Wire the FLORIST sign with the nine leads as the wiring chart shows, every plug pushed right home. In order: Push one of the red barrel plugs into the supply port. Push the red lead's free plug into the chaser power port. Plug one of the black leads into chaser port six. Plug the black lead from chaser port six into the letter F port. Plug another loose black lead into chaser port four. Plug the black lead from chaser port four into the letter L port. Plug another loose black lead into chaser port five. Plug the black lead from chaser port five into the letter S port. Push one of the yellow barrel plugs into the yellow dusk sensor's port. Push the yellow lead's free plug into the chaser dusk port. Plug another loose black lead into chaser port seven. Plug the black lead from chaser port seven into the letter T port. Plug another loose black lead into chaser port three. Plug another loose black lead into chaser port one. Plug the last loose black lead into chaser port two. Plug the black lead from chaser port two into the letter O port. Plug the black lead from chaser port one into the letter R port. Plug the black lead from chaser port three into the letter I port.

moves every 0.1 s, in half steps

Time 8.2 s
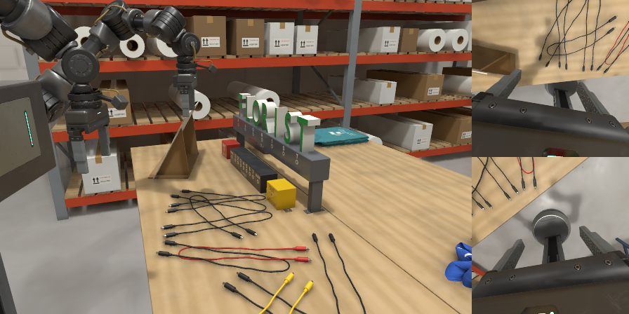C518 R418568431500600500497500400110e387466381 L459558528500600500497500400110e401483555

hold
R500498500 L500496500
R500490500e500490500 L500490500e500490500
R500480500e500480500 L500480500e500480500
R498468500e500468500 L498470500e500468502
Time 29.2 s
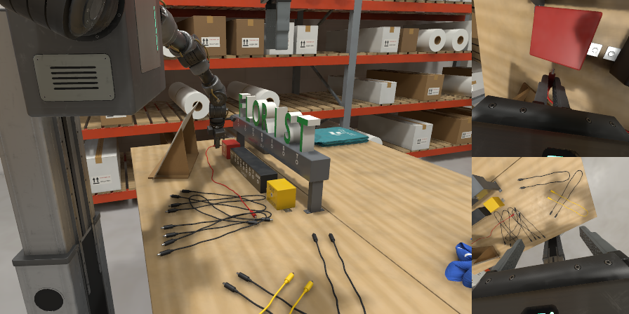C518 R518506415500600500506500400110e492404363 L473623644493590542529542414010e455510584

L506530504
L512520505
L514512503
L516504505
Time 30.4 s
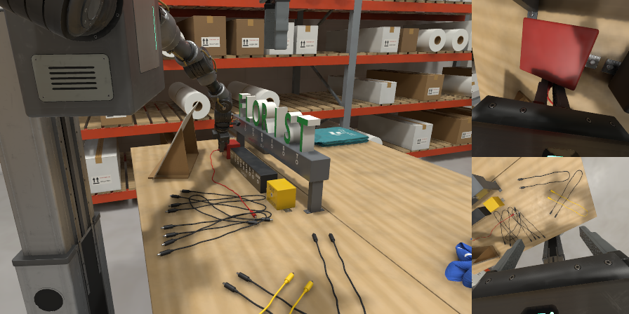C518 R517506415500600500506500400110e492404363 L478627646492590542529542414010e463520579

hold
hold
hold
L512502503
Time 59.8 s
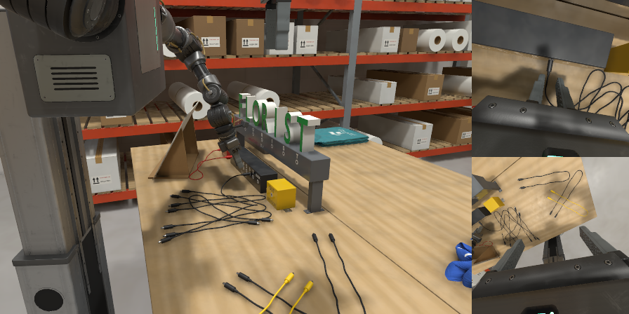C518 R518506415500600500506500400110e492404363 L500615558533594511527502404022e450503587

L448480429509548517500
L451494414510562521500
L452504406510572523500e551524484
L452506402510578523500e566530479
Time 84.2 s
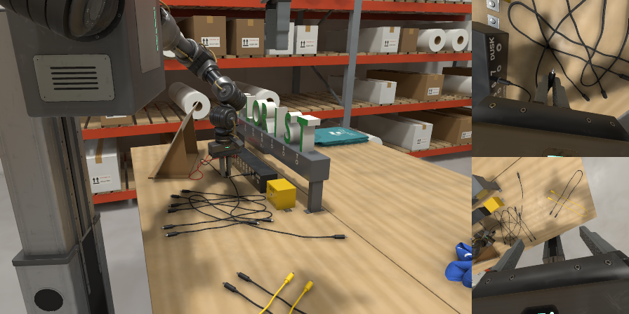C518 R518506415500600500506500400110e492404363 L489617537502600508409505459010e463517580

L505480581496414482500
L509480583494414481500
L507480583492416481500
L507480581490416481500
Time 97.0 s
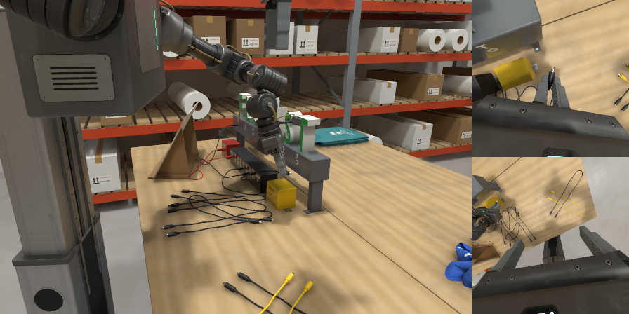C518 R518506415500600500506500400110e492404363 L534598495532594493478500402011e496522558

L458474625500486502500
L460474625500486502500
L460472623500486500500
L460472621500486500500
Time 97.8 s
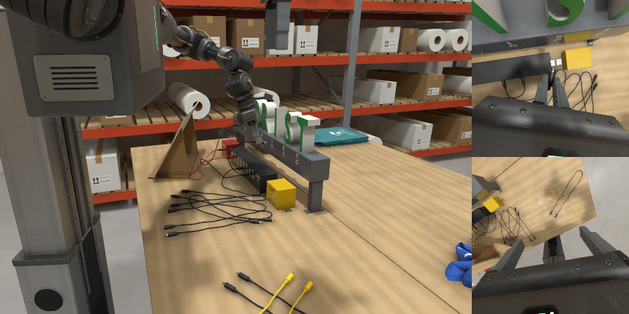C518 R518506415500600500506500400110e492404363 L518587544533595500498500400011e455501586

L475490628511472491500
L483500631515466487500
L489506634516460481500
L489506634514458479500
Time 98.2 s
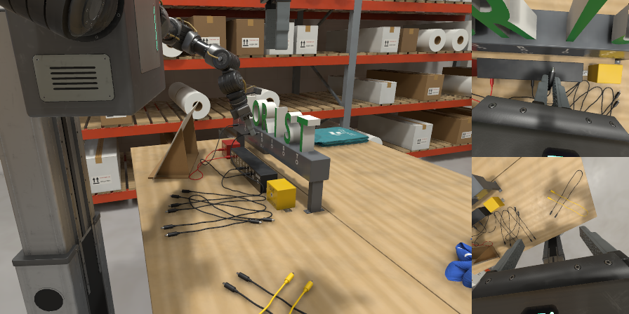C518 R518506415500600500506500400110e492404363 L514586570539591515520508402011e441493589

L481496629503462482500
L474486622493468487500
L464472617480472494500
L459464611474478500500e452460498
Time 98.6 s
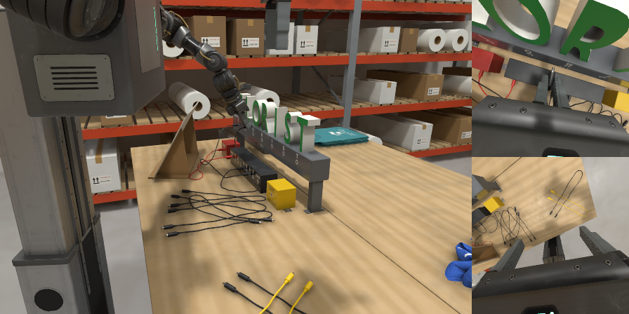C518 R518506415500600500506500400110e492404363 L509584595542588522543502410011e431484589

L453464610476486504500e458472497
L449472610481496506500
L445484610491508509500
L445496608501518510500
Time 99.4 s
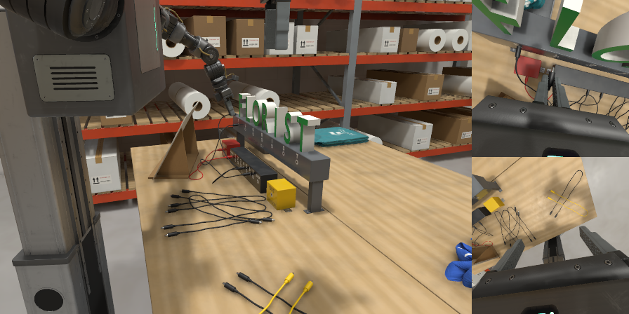C518 R518506415500600500506500400110e492404363 L494580633535593511534498406011e429483589

L522512522
L521508510
hold
L504500500
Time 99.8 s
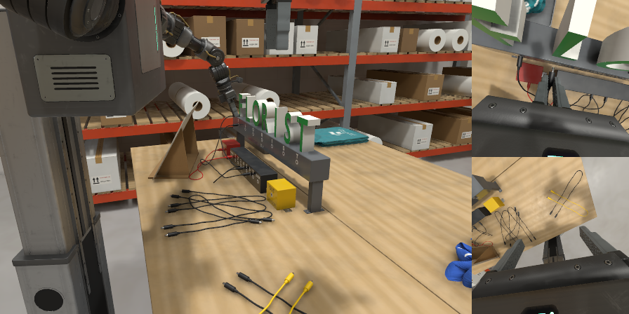C518 R518506415500600500506500400110e492404363 L498582636534593511532500405011e434487589

hold
hold
hold
L500500500500502500500
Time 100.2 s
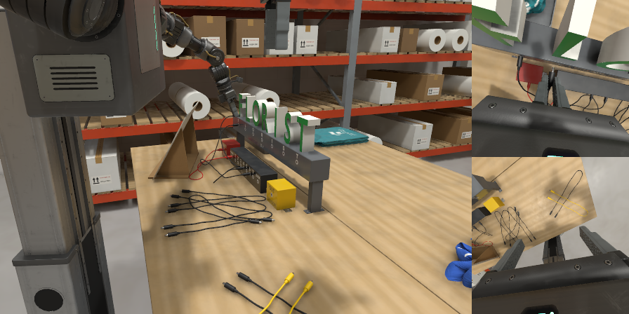C518 R518506415500600500506500400110e492404363 L498582636534593511532500405011e434487589

hold
hold
hold
L500506496
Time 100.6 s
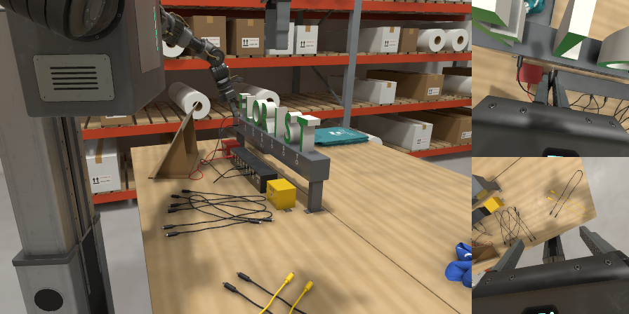C518 R518506415500600500506500400110e492404363 L498582636534593511531500405011e434487589

L503516492
L503530486
L505540484
L505548482500498500500
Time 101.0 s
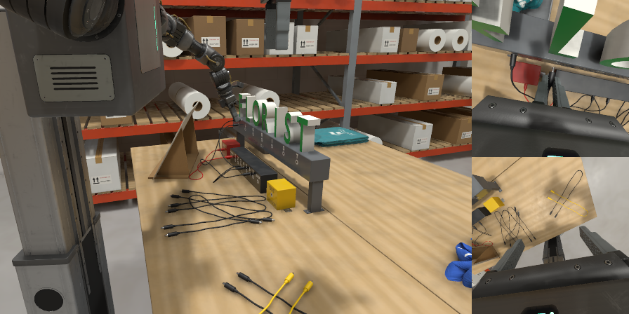C518 R518506415500600500506500400110e492404363 L498587634534593511531500405011e436489589

L507550483
L509544487
L510534495502500502500
L512522499
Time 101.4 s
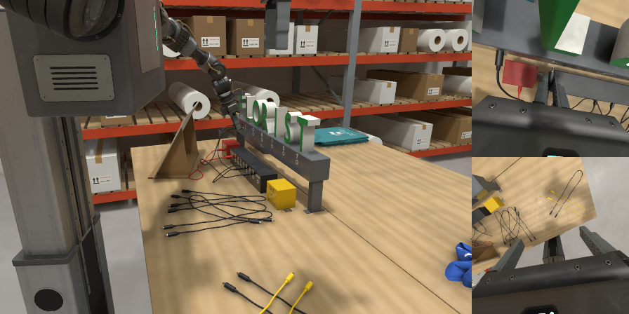C518 R518506415500600500506500400110e492404363 L500597632533594511532500405011e439494589

L514514503
L516506505
L518502505
L518500503
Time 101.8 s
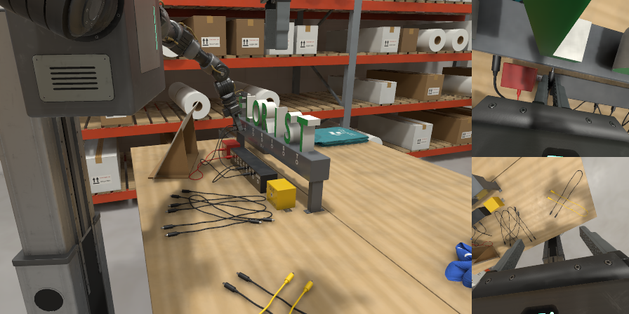C518 R518506415500600500506500400110e492404363 L503598633533594511532500405011e442497588

L522500506
L523500508
L525502508
L525502508
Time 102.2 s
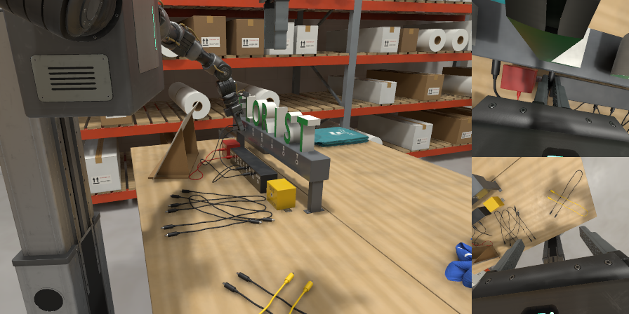C518 R517506415500600500506500400110e492404363 L504598633532594511532500405011e445499588

L524502506
hold
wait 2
L522502506
hold
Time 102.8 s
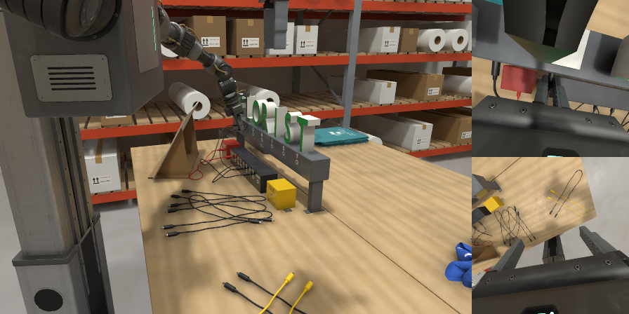C518 R517506415500600500506500400110e492404363 L504598633531594511532500405011e446499588

L522502506
L516502505
L508502501
L504502500500500494512
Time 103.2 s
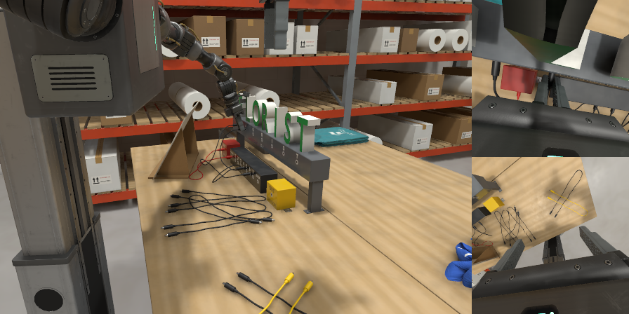C518 R517506415500600500506500400110e492404363 L504598633532594511532501405011e445499588

hold
hold
hold
L498500500
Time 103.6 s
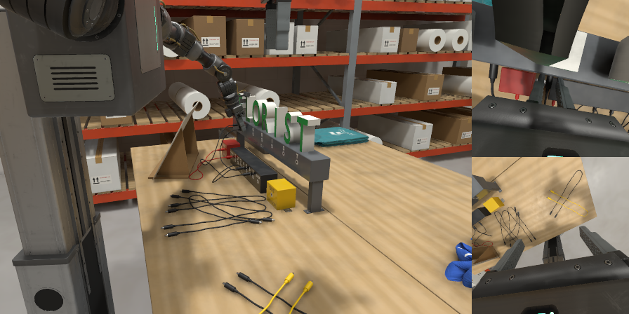C518 R518506415500600500506500400110e492404362 L506598633534593511532500405023e444498588

L494500500
R498500500
L498498500
hold
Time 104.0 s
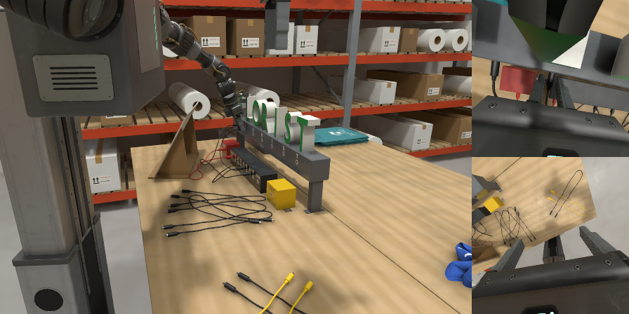C518 R518506415500600500506500400110e492404363 L504598633534593511532500405023e444498588

hold
R500500498 L504500498
L502498498
L500494498
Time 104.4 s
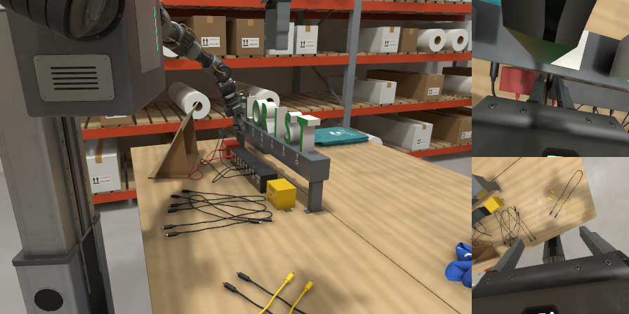C518 R518506415500600500506500400110e492404363 L505598633534593511532500405023e444498588

L494486500
L486472497
L479460492
L472452480500502500500
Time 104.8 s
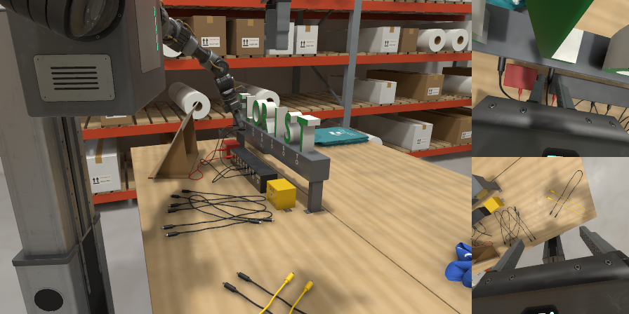C518 R518506415500600500506500400110e492404363 L502592632534593512532500405023e440494589

L467452465502504500500
L469462443502506500500
L478480422504510500500
L494504401504514500500
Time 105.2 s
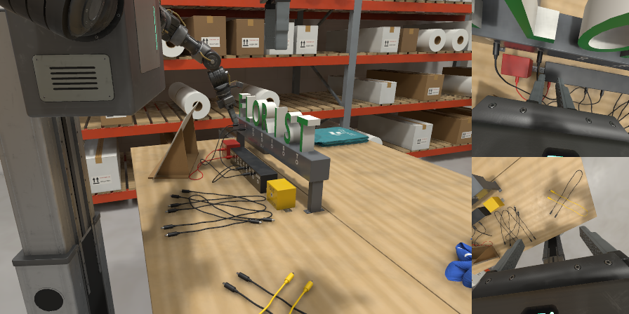C518 R518506415500600500506500400110e492404363 L497586620534593512527503404023e430484589

L507522386506516500500
L512532377506516502500
L514532375508518503500
L514532377508518501500
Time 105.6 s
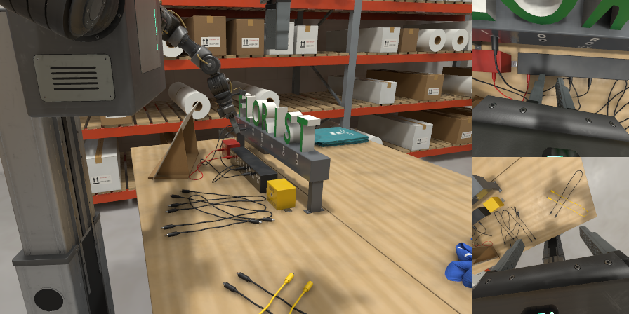C518 R518506415500600500506500400110e492404363 L499592596534593513516508402023e430483589

L515532373506518500500
L513532373504516500500
L516530375504514500500
L517532373502512502500
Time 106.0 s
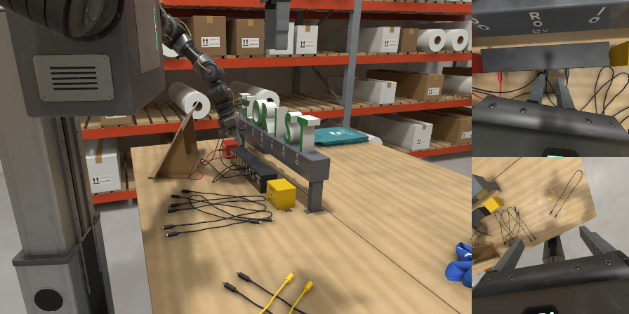C518 R518506415500600500506500400110e492404363 L502598575535593513507511401023e436491589

L519530373500510502500
L517528373498508502500e567564486
L517528373498508502500
L519526371498508502500
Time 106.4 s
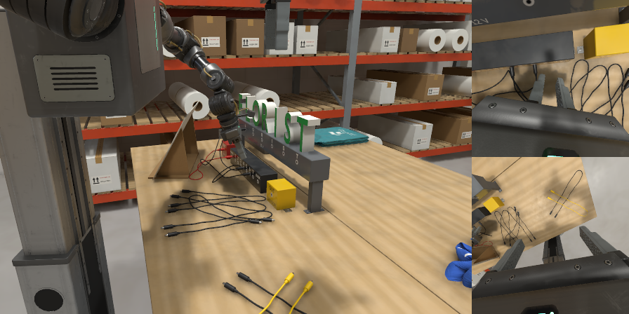C518 R518506415500600500506500400110e492404363 L506604546535593510500511401023e448504587

L516528375496506504500
L517524387496504504500
L516520405498504502500
L510516429
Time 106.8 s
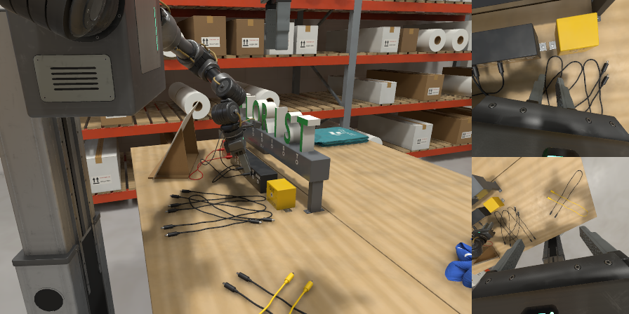C518 R518506415500600500506500400110e491404363 L509609525534594507496509400023e464518579

L504512452500502502500
L502506476
hold
hold
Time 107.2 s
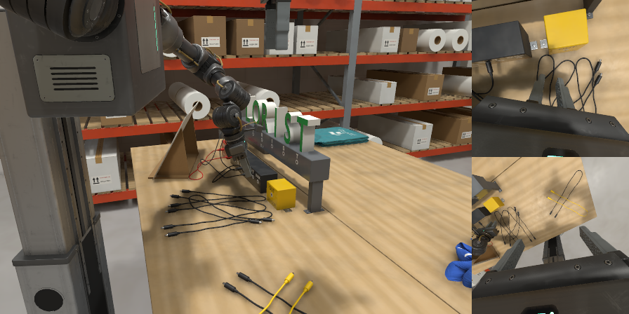C518 R518506415500600500506500400110e491404363 L509610521533594507496508400023e470523575

hold
B498500503
B494500513
B487500527
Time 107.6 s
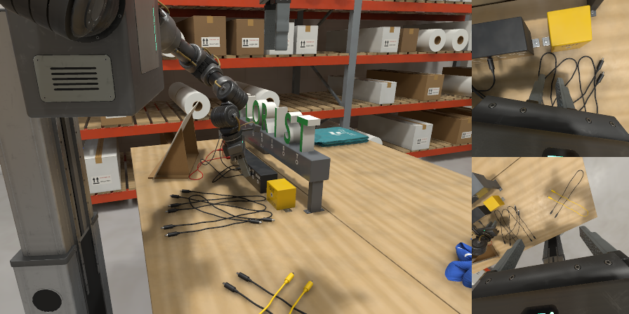C518 R517506417500600500508500400110e491404363 L506610522533594507498509400023e467523575

L494498501 B480499542
R492496505 L492498503498500498500 B473499555
B469498564
B465498571
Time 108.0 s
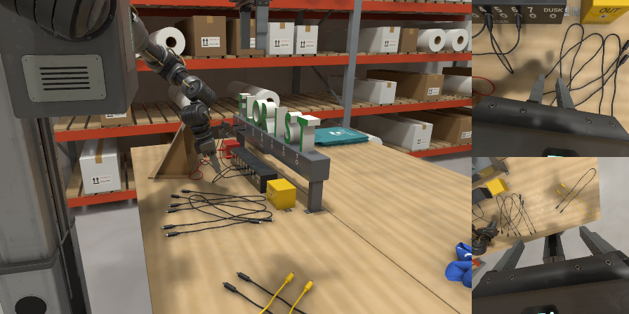C518 R506506432500600500524500403110e490404373 L477610534532594512515508401023e433522579

B464497575
L500498498 B463497576
B464497573
R500500498 B466498567
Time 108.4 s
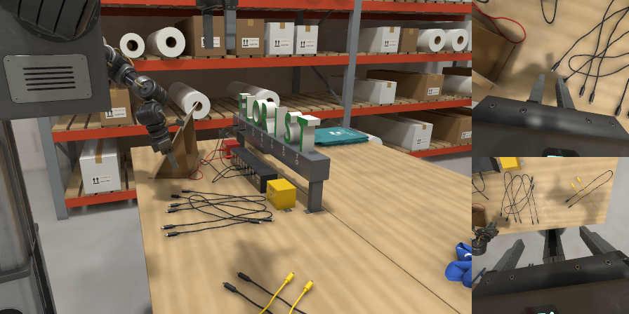C518 R490506446500600500543500410110e485404387 L442610541529594518533508406023e384522576

B470498560
L502500498 B474498551
L504500498 B480499539
R506502499 L506500499 B487499525
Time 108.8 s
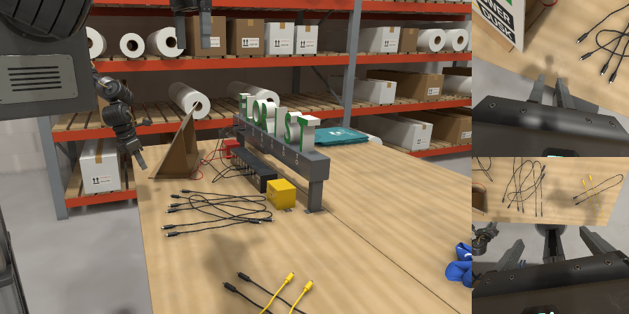C518 R473506455500600500557500418110e479404396 L411610540526594523548508413023e350522566

hold
R508502499 L508502501 B499500497
B500500485
B500500474
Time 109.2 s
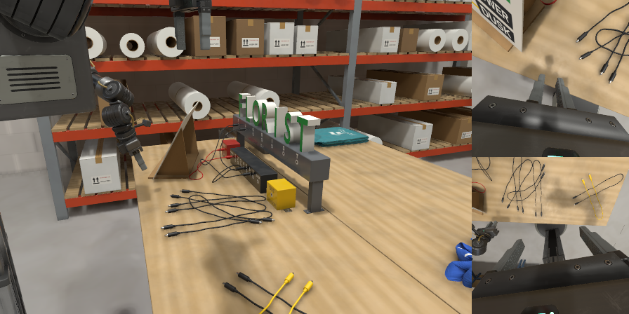C518 R475506453500600500556500417110e478404395 L414610540526594522547508412023e349522565

R500500496 L500498498 B500500463
R499498494 B500500452
B500500443
L502500498 B500500436
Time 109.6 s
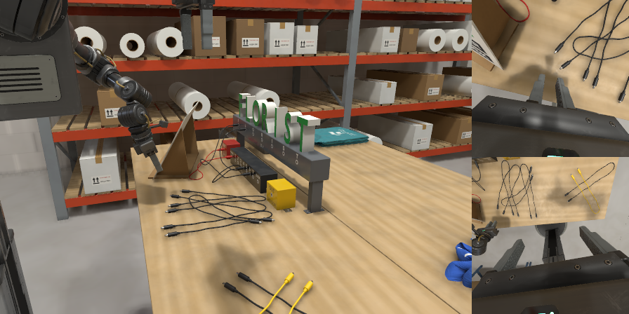C518 R478506441500600500545500411110e475404383 L428610535529594519536508407023e370522569

L504500498 B500500429
L502500498500502500500 B500500425
R498500498 B500500421
B500500419
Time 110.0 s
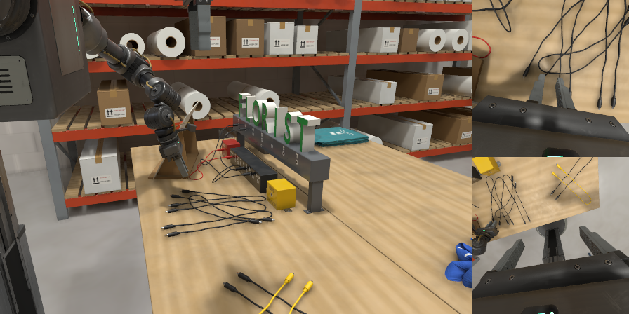C518 R482506417500600500521500402110e466404364 L457610520532594511511508401023e404522568

B500500420
B500500422
B500500426
B500500430
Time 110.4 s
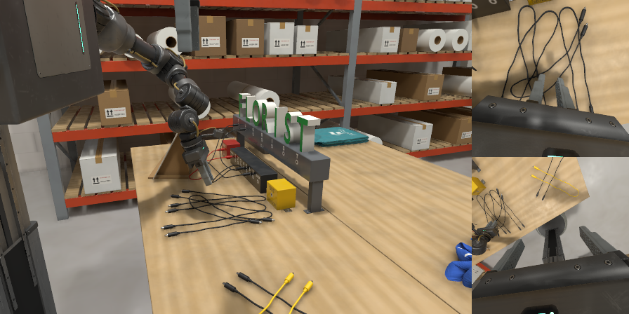C518 R480506397500600500501500400110e451404346 L477610503534594504490508401023e439522560

B500500438
B500500446
B500500455
B500500465
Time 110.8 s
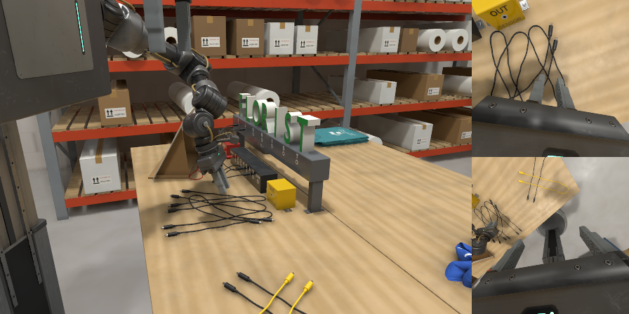C518 R475506381500600500484500401110e439404336 L491610486534594498473508404023e462523549

L500500502 B500500476
R502500504 L498500504 B500500488
L498500504500498500500
hold
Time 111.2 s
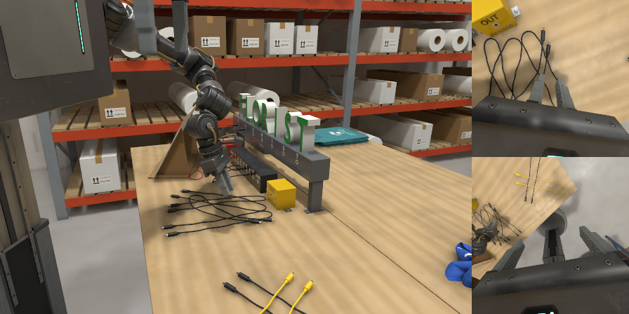C518 R474506378500600500480500402110e436404334 L493610482534594497470508405023e468522546

hold
hold
hold
L514506501506500497500
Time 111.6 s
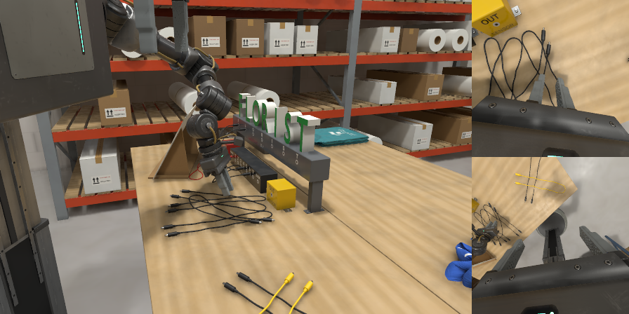C518 R474506378500600500480500402110e436404334 L493610483534594497471508405023e468522546

L532516503508500495500
L556528505506500495500
L572536504498498496500
L576542504490498499500
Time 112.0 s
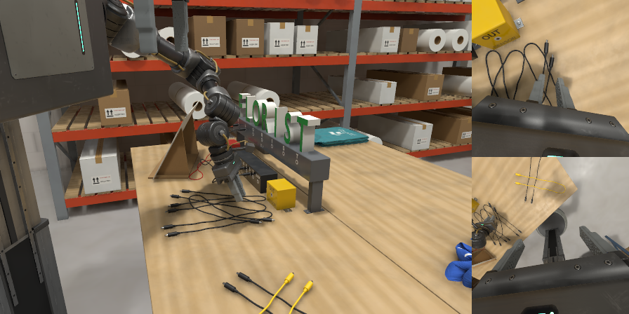C518 R475506378500600500480500402110e436404334 L504616483537593500472511405023e469525543

L568542502482498503500
L548534502482500504500
L528524500486500503500
L510514499
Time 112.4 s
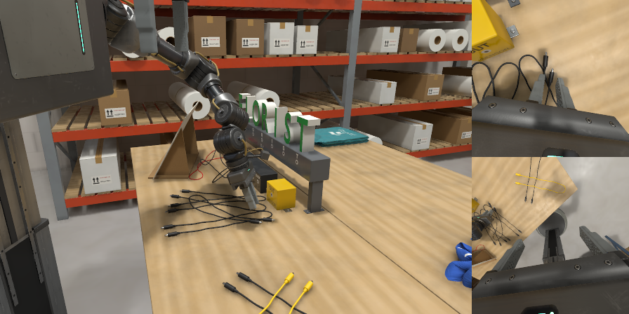C518 R475506378500600500480500402110e436404334 L513623484534593491472501404023e468526543

hold
hold
hold
hold
L498506500500498504495
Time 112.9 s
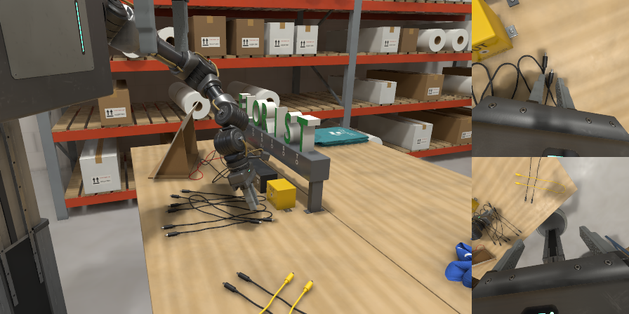C518 R474506378500600500480500402110e436404334 L513623484535593490472500404023e468527543

L498512498501498508500
L500522494503496510500
L499530494503494512500
L498536496503494514500e523516470
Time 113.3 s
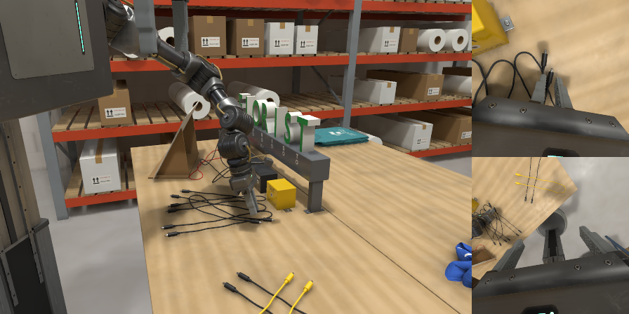C518 R474506378500600500480500402110e436404334 L513628483528596492475499403018e471529539

L498538496503494512500e521516470
L500532496
L498524500502498502500
L498516500
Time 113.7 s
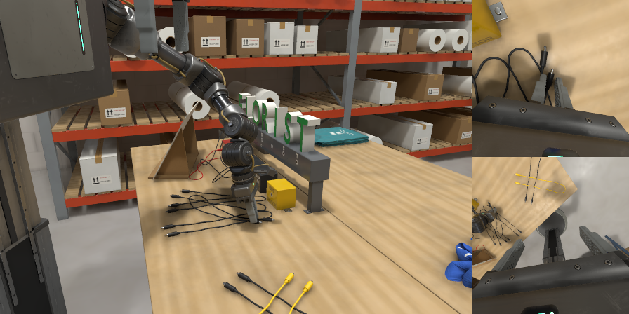C518 R475506378500600500480500402110e436404334 L513634482524597494477500403018e473532535

L498510500
L500506500
hold
hold
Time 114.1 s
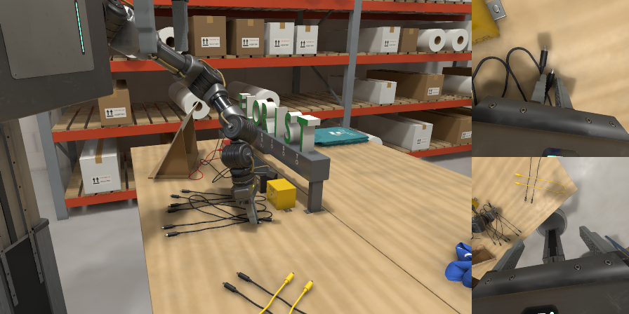C518 R474506378500600500480500402110e436404334 L513635482524597494477500403018e473533534

L500500500500500500482
hold
hold
hold
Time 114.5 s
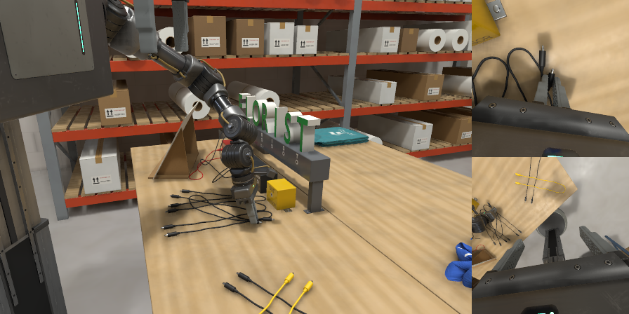C518 R474506378500600500480500402110e436404334 L513635482524597494477500403011e473533534

hold
hold
hold
hold
L500502498
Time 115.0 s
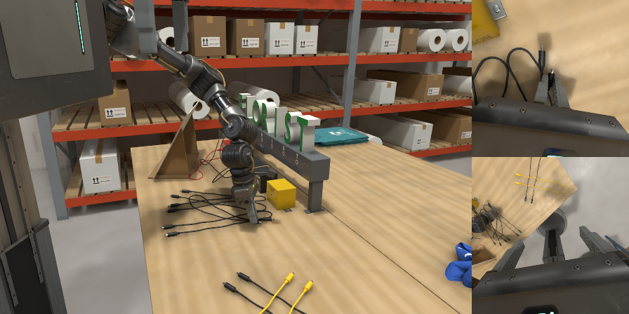C518 R474506378500600500480500402110e436404334 L513635482524597494477500403011e473533534

hold
hold
hold
L500496498
